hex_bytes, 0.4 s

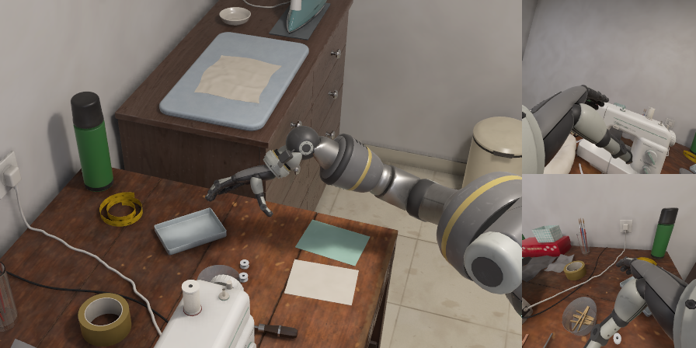R -52 1020 1204, -27 72 -64, -93 -1 38, 81, tips 13 -31 89, 18 110 90, 3 110 91, -11 111 87, -25 104 71. L 158 878 620, -57 33 75, 80 41 44, 81, tips 13 10 103, 18 -89 104, 3 -89 105, -11 -90 102, -24 -88 86. Camera 1970, 0 61 79, 100 0 0

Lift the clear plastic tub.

70F7DD7DC7E27CA839000800800800800800800800800800800800800800800800800800800800800800000800800800800800800800800800800800800800800800
